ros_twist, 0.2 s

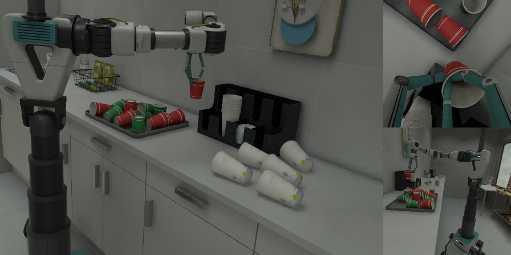R 505 -519 1141, 10 -7 -99, 80 -59 12, 0, tips 0 -7 200, 5 4 200, -4 3 200. Base. Camera -1255 -539 1486, 95 0 -31, 3 -100 8

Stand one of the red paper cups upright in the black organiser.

twist: {linear: {x: -0.126, y: -0.174, z: -0.076}, angular: {x: -0.01, y: -0.02, z: -0.28}}
gripper: {position: 0.000}
thumb: {thumb_x: 0.000, thumb_y: 0.000, thumb_z: 0.000}
index: {index_x: 0.000, index_y: 0.000, index_z: 0.000}
middle: {middle_x: 0.000, middle_y: 0.000, middle_z: 0.000}
cmd_vel: {linear: {x: 0.000, y: 0.000}, angular: {z: 0.00}}
